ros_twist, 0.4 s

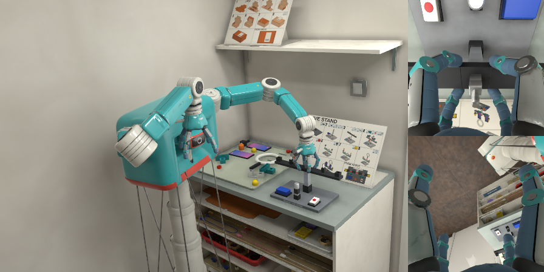R 285 -209 453, 0 0 -100, 0 100 0, 126, tips 0 -73 123, 72 0 123, 0 72 123, -72 0 123. L 462 379 141, 0 1 -100, -85 -53 0, 52, tips 0 32 122, 32 0 122, 0 -33 123, -34 0 123. Base. Camera 1040 -1264 961, -53 78 -34, 84 53 -11

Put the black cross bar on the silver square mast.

right_twist: {linear: {x: 0.000, y: 0.000, z: 0.000}, angular: {x: 0.00, y: 0.00, z: 0.00}}
right_gripper: {position: 0.126}
right_thumb: {thumb_x: 0.000, thumb_y: 0.000, thumb_z: 0.000}
right_index: {index_x: 0.000, index_y: 0.000, index_z: 0.000}
right_middle: {middle_x: 0.000, middle_y: 0.000, middle_z: 0.000}
right_ring: {ring_x: 0.000, ring_y: 0.000, ring_z: 0.000}
left_twist: {linear: {x: -0.002, y: -0.001, z: 0.037}, angular: {x: 0.00, y: 0.00, z: 0.00}}
left_gripper: {position: 0.072}
left_thumb: {thumb_x: 0.000, thumb_y: 0.025, thumb_z: 0.000}
left_index: {index_x: 0.023, index_y: 0.000, index_z: 0.000}
left_middle: {middle_x: 0.000, middle_y: -0.021, middle_z: 0.000}
left_ring: {ring_x: -0.022, ring_y: 0.000, ring_z: 0.000}
cmd_vel: {linear: {x: 0.000, y: 0.000}, angular: {z: 0.000}}
